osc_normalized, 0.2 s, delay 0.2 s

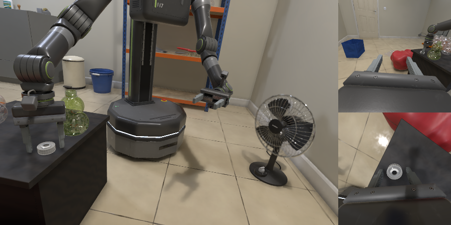R 440 -610 18, 8 -1 -100, -17 -98 -1, 64. L 580 -135 136, 34 -94 -4, -94 -34 1, 68. Camera 985 -634 326, -72 60 -36, 60 79 11

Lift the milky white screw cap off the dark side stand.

[0.001, 0.003, -0.003, 0.004, 0.001, 0.001, 0.56, 0.000, 0.000, 0.000, 0.000, 0.000, 0.000, -0.24]
